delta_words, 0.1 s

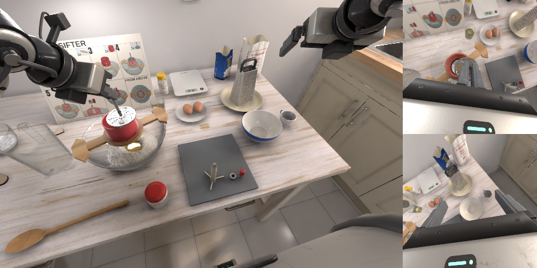R 256 177 403, 8 71 70, 99 0 -11, 110. L -222 248 336, 13 81 57, 97 0 -22, 7. Base. Head -16 50. Camera 518, 0 76 64, 100 0 0

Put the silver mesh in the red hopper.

R right 0 L left 10 down 6 away 1 ccw 1 close 7 B500500500
